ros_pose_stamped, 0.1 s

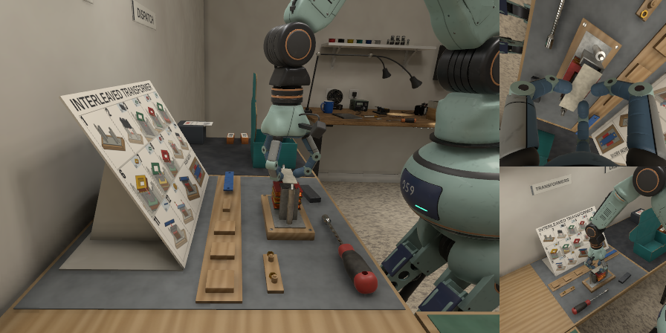R 421 79 96, -4 -1 -100, 99 -10 -4, 30, tips 0 -26 133, 18 12 131, -18 12 131. Base. Camera 575 658 311, -13 -94 -31, -99 13 3
pose: {position: {x: 0.4213, y: 0.0785, z: 0.0956}, orientation: {x: -0.741, y: -0.671, z: 0.016, w: 0.010}}
gripper: {position: 0.0298}
thumb: {thumb_x: 0.0000, thumb_y: -0.0258, thumb_z: 0.1326}
index: {index_x: 0.0175, index_y: 0.0119, index_z: 0.1314}
middle: {middle_x: -0.0183, middle_y: 0.0118, middle_z: 0.1314}
base: {forward: 0.0000, left: 0.0000, turn_left: 0.000}

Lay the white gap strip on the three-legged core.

pose: {position: {x: 0.4212, y: 0.0785, z: 0.0926}, orientation: {x: -0.741, y: -0.671, z: 0.016, w: 0.011}}
gripper: {position: 0.0149}
thumb: {thumb_x: 0.0000, thumb_y: -0.0212, thumb_z: 0.1305}
index: {index_x: 0.0152, index_y: 0.0090, index_z: 0.1299}
middle: {middle_x: -0.0161, middle_y: 0.0089, middle_z: 0.1300}
base: {forward: -0.0001, left: 0.0000, turn_left: 0.000}
